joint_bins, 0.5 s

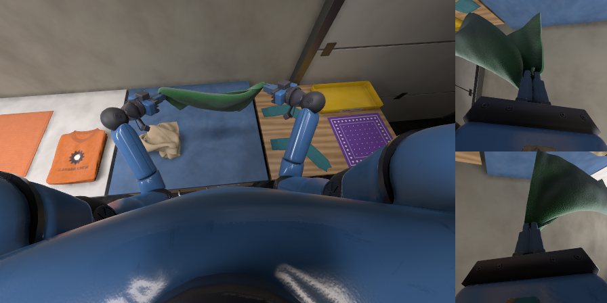R joints 20 8 122 45 -80 -37, 587 -235 1192, 79 45 -42, -50 87 0, 4. L joints 19 8 122 44 -79 -36, 590 227 1193, 78 -45 -42, 50 87 0, 6. Torso joints 803. Base. Head -6 67. Camera 88 -6 1704, 38 -4 -92, -11 -99 0

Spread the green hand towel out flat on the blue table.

127 127 122 127 133 123 0 127 128 121 128 130 123 12 128 128 128 128 128 128
